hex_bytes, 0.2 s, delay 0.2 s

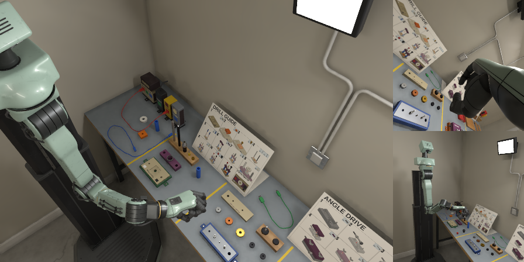R 9 1080 484, 56 82 -9, 73 -45 52, 14, tips 23 33 129, 23 79 130, 8 52 89, -13 48 80. Base. Camera 1379, 0 77 64, 100 0 0

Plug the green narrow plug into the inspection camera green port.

800800800800800800E15800800800800800800800800800800800800AD181F931
